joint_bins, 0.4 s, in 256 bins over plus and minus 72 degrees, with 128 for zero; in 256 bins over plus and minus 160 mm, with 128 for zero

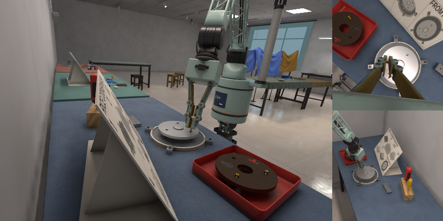R joints -33 47 101 1 13 -1, 790 489 85, 28 18 -94, 54 -84 0, 8. Torso joints 157. Camera 1217 1007 336, -49 -82 -30, -87 49 8

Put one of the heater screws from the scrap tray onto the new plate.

128 129 128 128 127 128 1 128
